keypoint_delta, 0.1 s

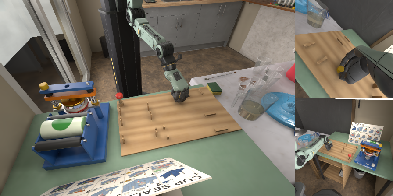R 159 519 543, -1 100 0, 51 0 -86, 10, tips 19 39 148, 31 77 150, 8 60 148, -13 49 75. Camera 1328, -1 69 72, 100 1 0

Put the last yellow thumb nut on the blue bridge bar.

R500500500505500491495500509t501509497i499492498m500499499r500500497
